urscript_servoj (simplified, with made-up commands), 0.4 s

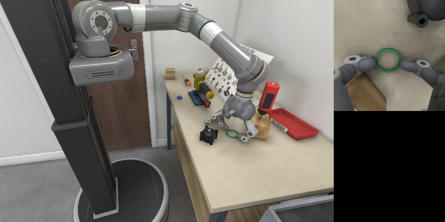R joints -22 89 -70 102 68 85 142, 532 -233 827, -1 4 -100, -39 92 4, 43, tips 0 -36 159, 30 112 166, 0 30 160, -30 113 165. Torso joints 861. Base. Camera 121 -681 1295, 22 81 -54, 96 -27 -1
servoj([-0.3897, 1.5481, -1.2158, 1.7804, 1.1881, 1.4913, 2.4858])
rq_move(183)
set_thumb([0.000, -0.036, 0.159])
set_index([0.030, 0.112, 0.166])
set_middle([0.000, 0.030, 0.160])
set_ring([-0.030, 0.113, 0.165])
set_torso([0.861])
set_base([0.000, 0.000, 0.0000])

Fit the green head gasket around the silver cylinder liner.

servoj([-0.4069, 1.4806, -1.2469, 1.8193, 1.1174, 1.5111, 2.4604])
rq_move(188)
set_thumb([0.000, -0.035, 0.158])
set_index([0.030, 0.111, 0.167])
set_middle([0.000, 0.028, 0.160])
set_ring([-0.030, 0.111, 0.168])
set_base([0.000, 0.000, -0.0005])
